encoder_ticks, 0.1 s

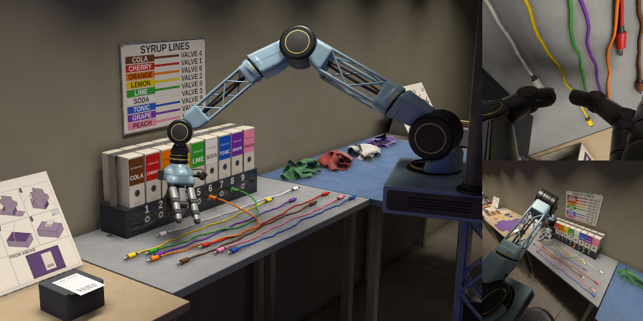R joints 9 57 29 81 -18 45 -115, 843 164 76, 1 20 -98, -70 70 13, 17, tips 0 -21 158, 30 123 159, 0 19 160, -30 125 157. Torso joints 583. Base. Camera -78 2043 781, 34 -91 -24, -94 -35 0
2156,2698,2377,2964,1841,2565,741,17,0,-21,158,30,123,159,0,19,160,-30,125,157,583,0,0,2048

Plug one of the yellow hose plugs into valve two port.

2100,2735,2391,2890,1813,2609,700,17,0,-21,158,30,125,156,0,20,160,-30,125,157,583,0,0,2048
